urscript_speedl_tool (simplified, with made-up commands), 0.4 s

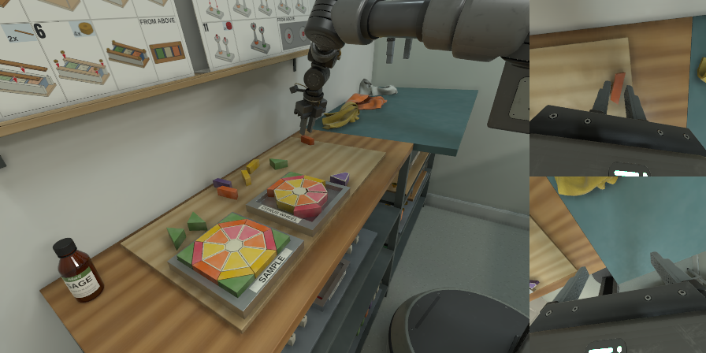R 485 146 1113, 0 100 0, 77 0 63, 110. L 124 356 1004, -16 96 24, 84 0 55, 25. Base. Camera 420, -5 47 88, 100 10 0

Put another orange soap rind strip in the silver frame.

right: speedl(in_tool([0.000, 0.000, 0.000, 0.00, 0.00, 0.00]), a=5)
right: rq_move(0)
left: speedl(in_tool([-0.010, 0.004, 0.043, 0.00, 0.00, 0.00]), a=5)
left: rq_move(196)
set_base([0.000, 0.000, 0.000])
